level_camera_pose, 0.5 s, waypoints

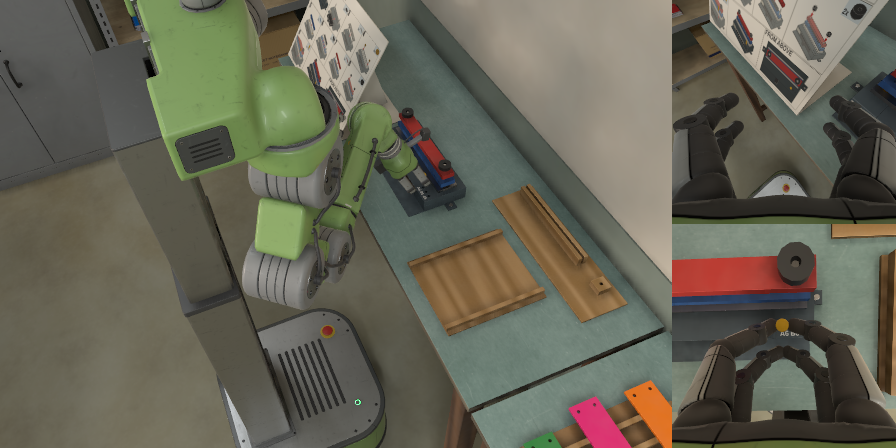R 102 1081 976, 41 90 16, 36 0 -93, 8, tips 18 -13 146, 18 11 146, -18 4 146, -18 -7 146. L -127 1043 1159, 26 62 75, 95 0 -32, 101, tips 18 59 146, 18 -58 147, -18 -58 146, -18 59 147. Base. Camera 1999, -6 78 62, 100 8 0
R525770494541590516536500407008t500500500i500500500m500500500r500500500 L468761540526562575595500468101t500500500i500500500m500500500r500500500 B500500500

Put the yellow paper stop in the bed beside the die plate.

R525773494541590516535500407000t500522489i500468481m500468478r500532479 L468761540526561575595500468101
